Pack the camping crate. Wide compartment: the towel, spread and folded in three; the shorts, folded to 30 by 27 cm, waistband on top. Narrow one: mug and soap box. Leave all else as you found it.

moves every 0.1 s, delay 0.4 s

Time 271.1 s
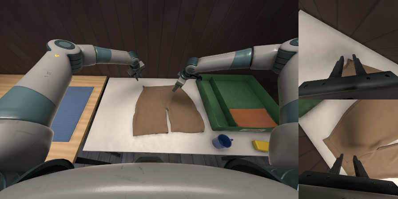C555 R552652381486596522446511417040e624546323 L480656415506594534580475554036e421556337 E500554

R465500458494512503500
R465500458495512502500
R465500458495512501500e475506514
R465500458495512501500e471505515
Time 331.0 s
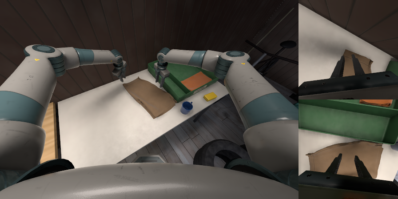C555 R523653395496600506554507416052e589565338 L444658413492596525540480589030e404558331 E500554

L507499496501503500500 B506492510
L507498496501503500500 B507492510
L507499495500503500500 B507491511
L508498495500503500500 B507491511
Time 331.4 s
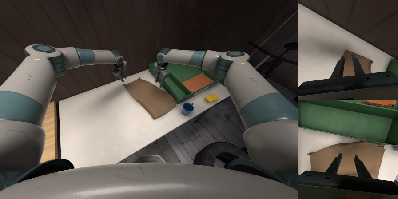C555 R523653395496600506554507416052e589565338 L446658413493596525542480589030e405558331 E500554

L508499495500503500500 B507490512
L509499494500503500500 B508490513
L509499494500503500500 B509489514
L510499494500503500500 B509489514
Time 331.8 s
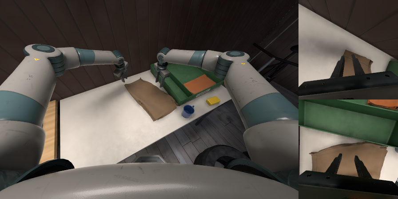C555 R523653395496600506554507416052e589565338 L448657412494596526544479587030e404557331 E500554

L510499494500503500500 B509489514
L510499494500503500500 B509489514
L509499493500504500500 B510488515
L510499493500504500500 B510487516
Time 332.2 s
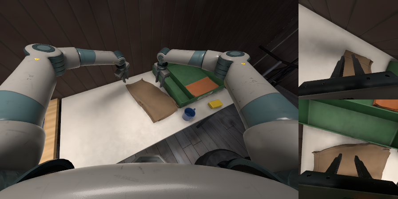C555 R523653396496600506554507416052e589565338 L451657410495596526548479585030e405557332 E500554

L510499493500504500500 B510487516
L511499493500504500500 B510487516
L510498492500504500500 B511487516
L510499492500504500500 B511487517
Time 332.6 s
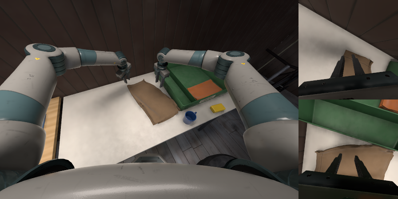C555 R523653395496600506554507416052e589565338 L454658409496596526551479583030e405557332 E500554

L511499492500504500500 B511487517
L511499492500504500500 B511486517
L511499491500504500500 B511486517
L511499491500504500500 B511486518
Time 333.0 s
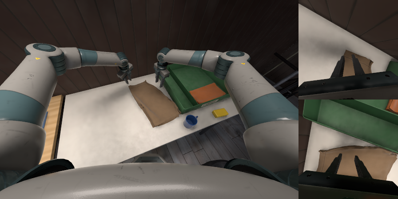C555 R523653395496600506554507416052e589565338 L458658407497596527555479581030e406557332 E500554

L510499491500504500500 B511486518
L510499491500504500500 B511486517
L510499491500504500500 B511486517
L511499491500504500500e506497502 B511486518
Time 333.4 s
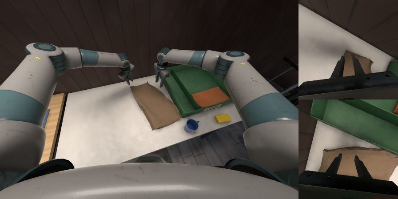C555 R523653395496600506554507416052e589565337 L461658404498596527559479578030e406557332 E500554

L510499491500504500500e507498503 B511486518
L510498491500505500500e505499502 B511486517
L510499491500505500500 B511486517
L510498491500504500500 B511487517
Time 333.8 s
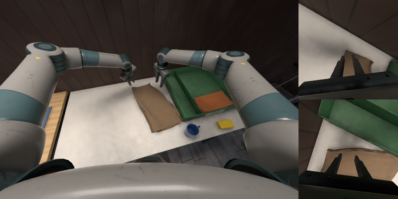C555 R523653395496600506554507416052e589565338 L465658401500596527563479575030e406556332 E500554

L510499490500504500500 B511487517
L509499490500504500500 B511487516
L508499491500504500500 B511487516
L509499491500504500500 B510488516
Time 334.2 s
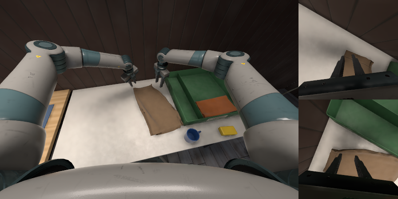C555 R523653395496600506554507416052e589565339 L468658399501596527566479572030e407555333 E500554

L508499491500504500500 B510488515
L508499491500504500500 B509488515
L508498491500503500500 B509488515
L507499491500503500500 B509489514
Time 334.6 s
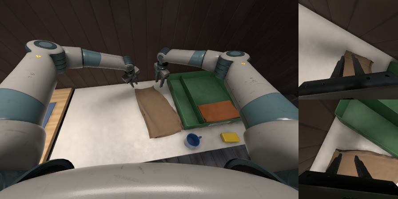C555 R523653395496600506554507416052e589565339 L471657396502596527570479569030e408555333 E500554

L507498491500503500500 B509489513
L506499492500503500500 B508489513
L506499492500503500500 B508490513
L506499492500503500500 B508491512
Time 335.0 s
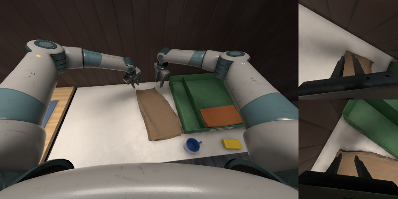C555 R523653395496600506554507416052e589565337 L474657393503596527573479565030e408555333 E500554

L505499492500503500500 B507491511
L505499493500503500500 B506491511
L505499493 B506492510
L505499493500502500500 B506493509
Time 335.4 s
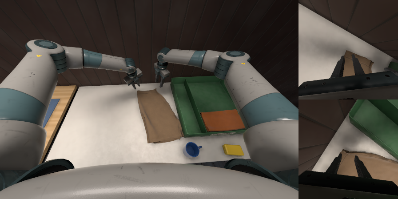C555 R523653395496600506554507416052e589565337 L477657391504596526575479562030e408555333 E500554

L504499494500502500500 B506493508
L503499495500502500500 B505494508
L503499495500502500500 B505494507
L503499495500502500500 B504495506
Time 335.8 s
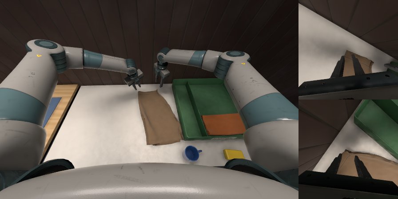C555 R523653395496600506554507416052e589565338 L478657389505596526578480560030e408554333 E500554

L503499495 B503496506
L503499496500501500500 B503496505
L501499496500501500500 B503497504
L502499497 B502497503
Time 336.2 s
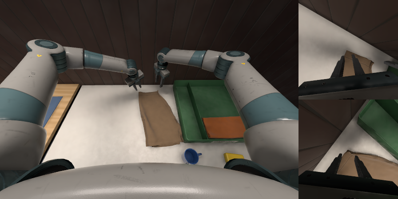C555 R523653395496600506554507416052e589565337 L480657387506596526579480558030e408554333 E500554

B501498502
B501499502
hold
hold
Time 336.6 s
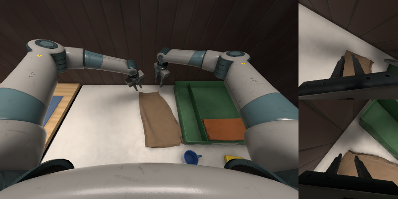C555 R523653395496600506554507416052e589565338 L481657386506596526580480557030e409555333 E500554

hold
L500499498
hold
hold
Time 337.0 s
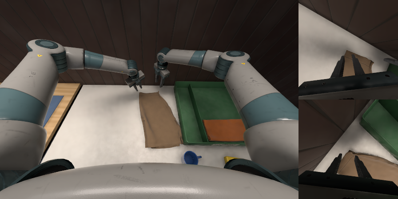C555 R523653395496600506554507416052e589565338 L481657386506596526580480556030e409555333 E500554

L500499499
hold
hold
hold
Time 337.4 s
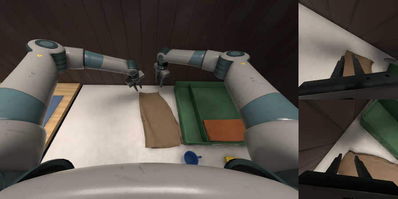C555 R523653395496600506554507416052e589565338 L481657386506596526580480556030e409554333 E500554

hold
R500500499e496501500 L500500499e503501501
Re495499500 Le504499501
Re494497500 Le505498501
Re493495499 Le505497501
Re492493499 Le506496501
Re492492499 Le507494501
Re492493499 Le507495500
Re492493498 Le507495500
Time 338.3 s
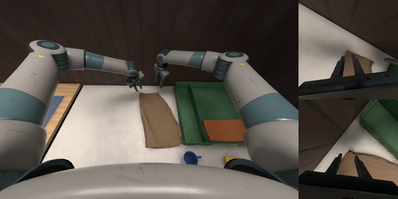C555 R523656395496600506554507416052e588566337 L481660386506596526580480556030e409556333 E500554

Re491492498 Le507494500
R500499498e490492498 Le507493500
Re491493498 L500499498e507495500
R500498498e492495498 Le506496499
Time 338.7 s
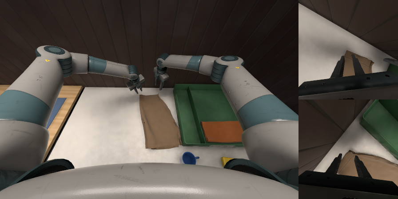C555 R523663395496600506554507416052e587571337 L481667386506596526580480556030e411561333 E500554

Re493497499 L500498499
hold
hold
hold
